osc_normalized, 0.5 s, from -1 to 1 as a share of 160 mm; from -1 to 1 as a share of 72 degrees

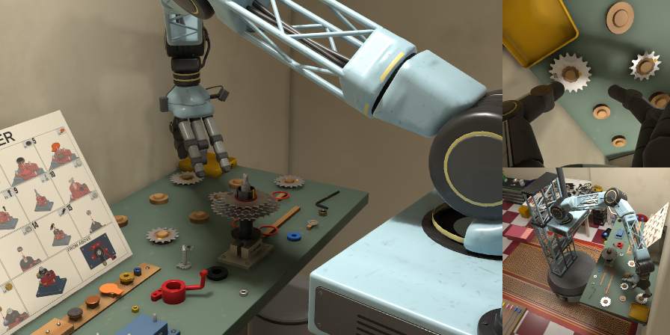R 840 -248 72, -1 0 -100, -93 38 1, 64, tips 0 -45 170, 30 125 157, 0 43 172, -30 125 157. Camera -206 791 618, 60 -72 -36, -77 -64 0

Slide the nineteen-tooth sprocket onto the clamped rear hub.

[0.118, -0.060, -0.114, 0.001, -0.006, -0.087, 0.15, 0.000, 0.000, 0.000, 0.000, 0.000, 0.000, 0.000, 0.000, 0.000, 0.000, 0.000, 0.000]
